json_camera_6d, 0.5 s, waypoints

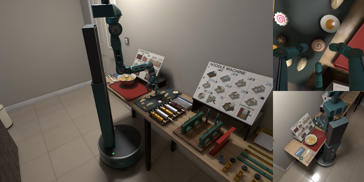R 164 -3 1519, 5 86 50, -51 -41 76, 59, tips 0 -38 152, 33 19 152, -33 19 153. Base. Camera 836, -5 -86 -50
{"arm": {"position": [0.164, -0.003, 1.519], "rotation": [-0.859, 0.290, -0.422, -0.510, -0.411, 0.756], "gripper": 0.059, "thumb": [0.000, -0.038, 0.152], "index": [0.033, 0.019, 0.152], "middle": [-0.033, 0.019, 0.153]}, "base": [0.000, 0.000, 0.000]}

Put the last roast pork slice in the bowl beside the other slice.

{"arm": {"position": [0.166, 0.035, 1.542], "rotation": [-0.858, 0.293, -0.422, -0.511, -0.408, 0.756], "gripper": 0.059, "thumb": [0.000, -0.038, 0.152], "index": [0.033, 0.019, 0.152], "middle": [-0.032, 0.018, 0.153]}, "base": [0.000, 0.000, 0.000]}
